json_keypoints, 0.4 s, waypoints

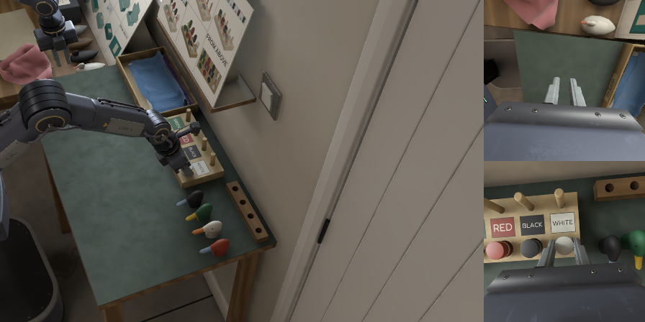R 630 -290 51, 42 -5 -90, -10 -100 1, 32. L 458 180 131, 9 -1 -100, 99 -9 9, 18. Base. Camera 93 -1202 1362, 40 50 -76, 85 -52 11
{"right": {"points": [578.9, -284.6, 159.5, 632.1, -264.4, 50.7, 627.2, -316.3, 51.2]}, "left": {"points": [447.5, 181.3, 250.1, 476.8, 178.5, 132.2, 439.2, 182.1, 128.9]}, "base": [0.0, 0.0, 0.000]}

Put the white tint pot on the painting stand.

{"right": {"points": [579.0, -284.9, 158.1, 633.2, -257.1, 49.5, 626.4, -322.9, 49.4]}, "left": {"points": [447.8, 181.4, 250.1, 476.8, 178.7, 132.2, 440.0, 182.1, 128.9]}, "base": [0.1, 0.1, 0.000]}
